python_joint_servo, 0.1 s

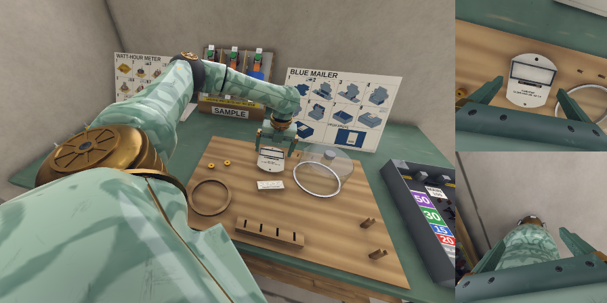R joints 28 23 -115 50 -161 26 -58, 167 -253 440, -1 0 -100, -63 -78 0, 110. L joints 103 58 -113 89 118 -85 99, 507 380 920, 1 0 -100, 69 -72 0, 110. Torso joints 329. Base. Head 58 44. Camera 112 70 1369, 38 61 -69, 85 -52 0
right.servo_j([0.484, 0.400, -2.016, 0.865, -2.802, 0.449, -1.013])
right.gripper.move(0.110)
left.servo_j([1.798, 1.013, -1.972, 1.561, 2.053, -1.484, 1.723])
left.gripper.move(0.110)
torso.move(0.329)
base.move(0.000, 0.000, 0.000)
head.move(1.019, 0.767)

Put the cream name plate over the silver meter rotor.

left.servo_j([1.771, 1.006, -1.971, 1.548, 2.034, -1.456, 1.711])
